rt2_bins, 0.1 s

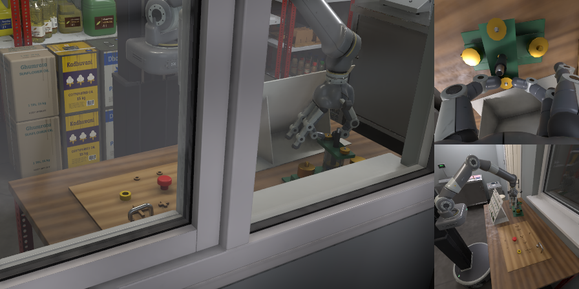R 693 185 950, 1 0 -100, -39 -92 -1, 19, tips 0 -22 157, 30 103 173, 0 20 160, -30 106 171. Base. Camera 1801 -945 1641, -75 51 -43, 54 84 6

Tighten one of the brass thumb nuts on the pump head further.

0 128 128 128 128 129 100 248 128 128 128 128 126 129 128 128 128 128 127 128 128 128 128
